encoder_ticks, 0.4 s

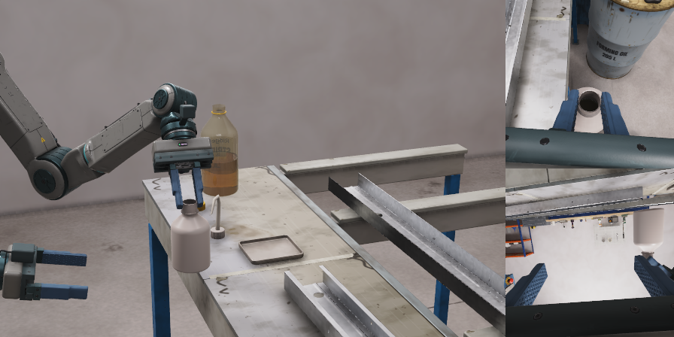R joints 10 -3 102 51 -49 -50, 667 -96 1118, 78 60 -17, -61 79 0, 110. L joints 37 3 89 36 -93 142, 735 154 1174, 45 -54 -71, -76 -65 0, 27. Torso joints 943. Camera 1484 -1106 1771, -41 84 -34, 90 44 0
2159,2014,3207,2627,1492,1479,110,2471,2086,3058,2457,993,3661,27,943

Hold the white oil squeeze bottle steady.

2158,2015,3208,2627,1492,1479,110,2516,1944,3008,2369,960,3602,0,943
